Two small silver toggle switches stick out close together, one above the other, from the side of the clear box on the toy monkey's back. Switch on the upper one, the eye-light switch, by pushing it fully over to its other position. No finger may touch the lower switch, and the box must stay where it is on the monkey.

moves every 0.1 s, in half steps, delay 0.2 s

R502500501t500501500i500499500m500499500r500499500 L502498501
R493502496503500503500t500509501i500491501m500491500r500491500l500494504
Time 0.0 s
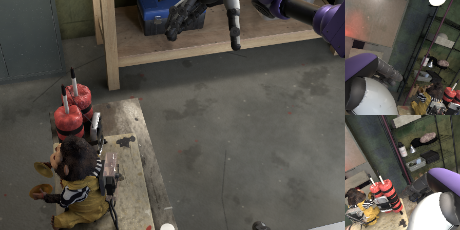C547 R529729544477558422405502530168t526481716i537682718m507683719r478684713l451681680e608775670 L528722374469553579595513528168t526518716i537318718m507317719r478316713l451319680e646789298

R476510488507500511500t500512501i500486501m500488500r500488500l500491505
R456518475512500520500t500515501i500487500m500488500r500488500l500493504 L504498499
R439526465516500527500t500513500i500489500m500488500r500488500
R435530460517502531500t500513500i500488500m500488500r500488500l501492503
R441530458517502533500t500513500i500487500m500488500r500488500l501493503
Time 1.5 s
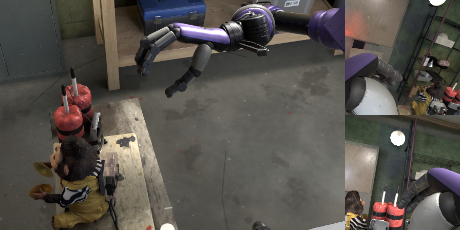C547 R497747516436559450428432512072t526531718i537627719m507631719r478631713l452637691e592787655 L528722374469553579595513528168t526518716i537318718m507317719r478316713l451319680e647789298

R499524442519498530500t500499500m500499500r500497500l500494500e488556447
R502524441519498530500t500505499i500494499m500498499e495554452
R502526441519496530500t500503500i500499500m500498500l500497500e499552452
R504526441519496530500t500507499i500498499l500499500e500548456
R504528439518496528500t501513498i500494499m500496499e501544458
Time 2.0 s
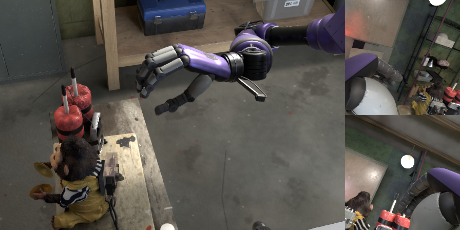C547 R494753501421546460451413497055t526539717i537619719m507623719r478623713l452626691e589802642 L528722373469553579595513528168t526518716i537318718m507317719r478316713l451319680e647789298

R504526439518496528500t500502500i500499500m500499500e501540458
R504526439518496528500t500505499i500498500m500498499e501536460
R502530439520496528500t499493502i500506501m500502501e500532463
R501528442520496526500i500504501e497526466 L502498501
R500524448517494522500e498522469
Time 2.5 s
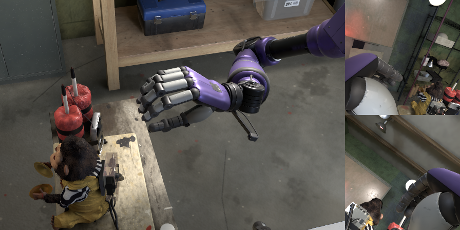C547 R494760484409527468479405477045t527548716i537618719m507620719r478622713l452626691e590816628 L528722374469553579595513528168t526518716i537318718m507317719r478316713l451319680e647789298

R501518460511494518500e496514478
R500514471508496512500
R500508484506496507500
hold
hold
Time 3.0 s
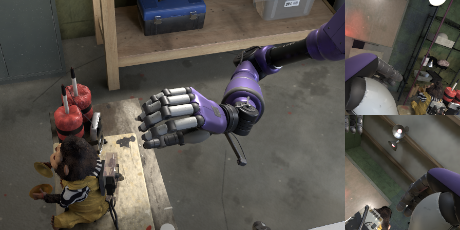C547 R493764474406516470495406467052t526543718i537621720m507621719r478622713l452626691e591820623 L528722374469553579595513528168t526518716i537318718m507317719r478316713l451319680e646789298

hold
hold
hold
R504496501
hold
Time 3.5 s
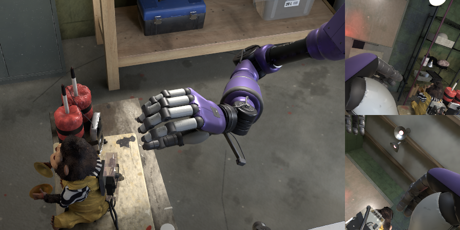C547 R493764474406516469495406466052t526543718i537621720m507621719r478622713l452626691e590819624 L528722374469553579595513528168t526518716i537318718m507317719r478316713l451319680e646789298

R504496501
hold
hold
R486500494
R467500486
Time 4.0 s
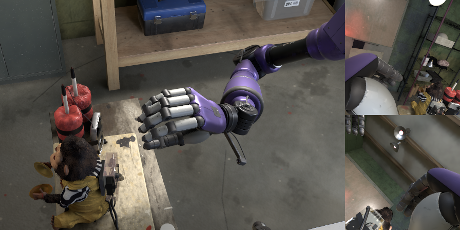C547 R493764474406516469495406466052t526543718i537621720m507621719r478622713l452626691e590819624 L528722374469553579595513528168t526518716i537318718m507317719r478316713l451319680e646789298

R451502480
R446502478498502501500e474502457
R446502478
R449502479
R456506483
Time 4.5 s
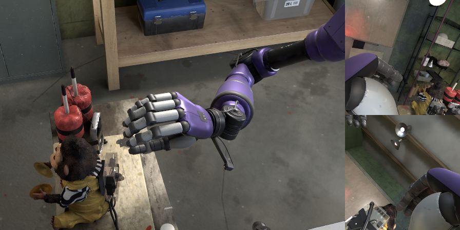C547 R482765470406516470495406467052t526542718i537621720m507621719r478622713l452626691e586820618 L528722374469553579595513528168t526518716i537318718m507317719r478316713l451319680e647789298

R464502489t500502500i500499500r500497500l500497500
R475502492t500505499i500497499m500499499e483498478
R481500493t500502500i500498500m500498500
R488500495t500504500i500498500m500499500
R493498498t500505499i500497500m500499500
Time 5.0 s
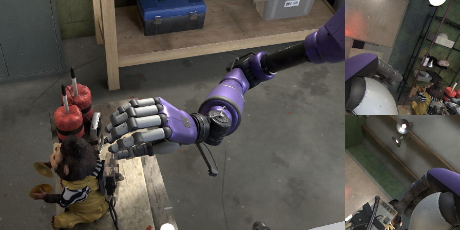C547 R470766465406516470495406467048t526546717i537619719m507620719r478620713l452623691e582820611 L528722374469553579595513528168t526518716i537318718m507317719r478316713l451319680e647789298

Rt500499500i501500500m500499500
Ri500501500
R502496499
hold
hold
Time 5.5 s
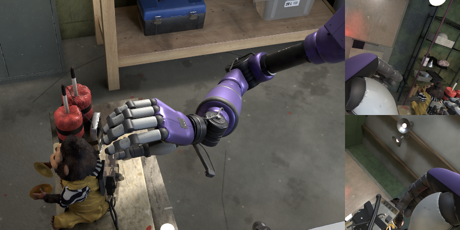C547 R469767465406516469495406467047t526546718i537619719m507619719r478620713l452623691e582820610 L528722374469553579595513528168t526518716i537318718m507317719r478316713l451319680e647789298

R504500501500502500500
R506500500t500504500i500496500m500496500r500496500l500495500
Rt500505500i500495500m500495500r500495500
Rt500505500i500495500m500495500r500495500l500495500
Rt500505500i500495500m500495500r500496500l500496500
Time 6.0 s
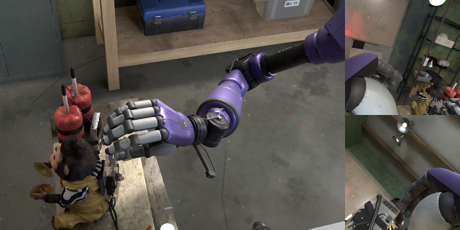C547 R469767465406516470494406467044t526547718i537617719m507617719r478617713l452620691e582820610 L528722374469553579595513528168t526518716i537318718m507317719r478316713l451319680e647789298

Rt500502500i500499500m500501500r500495500l500495500
Rt500501499
hold
hold
Rt500503500i500497500m500498500r500498500l500498500
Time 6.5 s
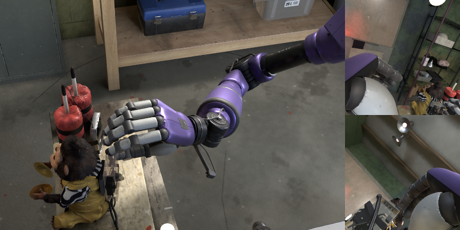C547 R469767465406516470494406467039t526549718i537614720m507615719r478610713l451614691e582820610 L528722374469553579595513528168t526518716i537318718m507317719r478316713l451319680e647789298

hold
Ri500498499
Rt500504499i500498499
Rt501509498i500495498m500498499
Rt501514497i500492498m500497499
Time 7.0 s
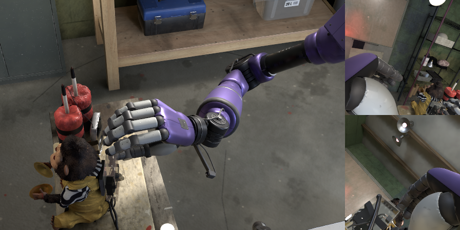C547 R469767465406516470494406467038t526550718i537614720m507613719r478608713l451612691e582820610 L528722374469553579595513528168t526518716i537318718m507317719r478316713l451319680e647789298

Rt501516496i500491498m500497499
Ri499490498m500497500
Ri499491498r500499500l500499500
Rt501508498i499490497
Rt501509498i500489497m500498499r500498500
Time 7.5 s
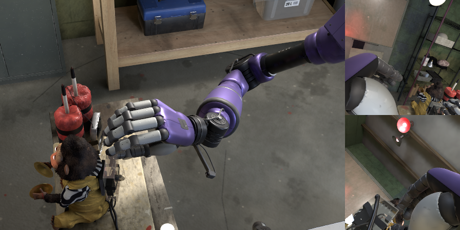C547 R469767465406516470494406467027t526558716i537612719m507609718r478608713l451612691e582820610 L528722374469553579595513528168t526518716i537318718m507317719r478316713l451319680e647789298

Rl500499500
hold
hold
R504498501t501507498i499492498
Rt500502499i500497499
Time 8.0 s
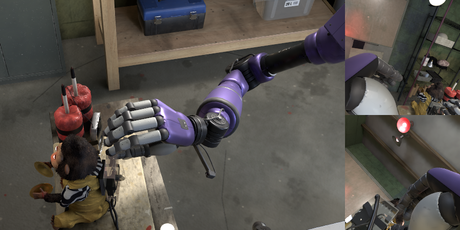C547 R469767465406516470494406467026t526557716i537611719m507607717r478606713l451610691e582820610 L528722374469553579595513528168t526518716i537318718m507317719r478316713l451319680e647789298

R505496503t500499500i500501500m500501500r500501500l500501500
R505496503t500498500i500502500m500503500r500503500l500503500
R507496502t500497500i500503500m500504500r500504500l500504500
Rt500496500i500504500m500505500r500505500l500505500
R509496502t500490501i500507500m500510501r500514500l500514500
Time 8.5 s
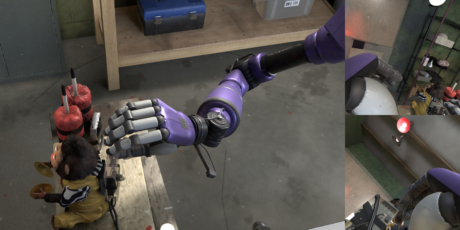C547 R470767465406516470494406467030t526555716i537613719m507609717r478608713l451612691e582820610 L528722374469553579595513528168t526518716i537318718m507317719r478316713l451319680e647789298

R514496505t500494501i500503500m500506501r500509500l500509500
R528494511t500487501i500509500m500512501r500514500l500514500
R542490515t500482500i500515500m500517501r500516500l501516500e506498513
R553490519
R553490521
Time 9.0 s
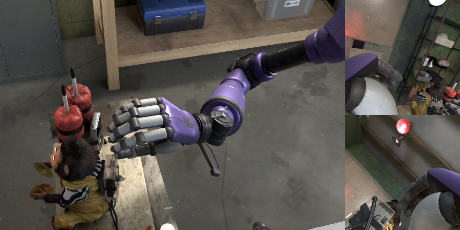C547 R476766467406516470495406467061t526539718i537626719m507626719r478627713l451632692e584820613 L528722374469553579595513528168t526518716i537318718m507317719r478316713l451319680e647789299

R546492516
R535492513i500501500
R519496507
hold
hold
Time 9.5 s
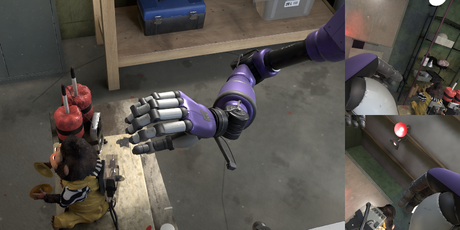C547 R486764471406516470494406467079t526529717i537634719m507635719r478635713l452639691e587821618 L528722374469553579595513528168t526518716i537318718m507317719r478316713l451319680e647789298

hold
R500500479e482500472
R497502457
R495506435
R495510422502500499500
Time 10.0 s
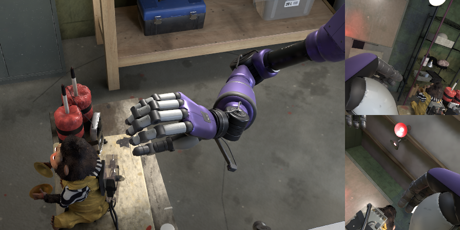C547 R485764468406516470495406467079t526529717i537634719m507635719r478635713l452639691e587821617 L528721374469553579595513528168t526518716i537318718m507317719r478316713l451319680e647789298

R497508420e472516412
R493508421e473508418
R488508435
R483504453
R483502476
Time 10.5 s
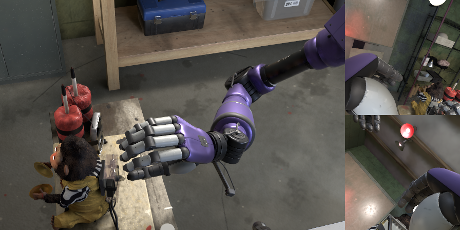C547 R482767448405516472494406467079t526529717i537634719m507635719r478635713l452639691e581826597 L528722374469553579595513528168t526518716i537318718m507317719r478316713l451319680e647789298

R483500490
R487498499
R494498502
R497496503
R497496503
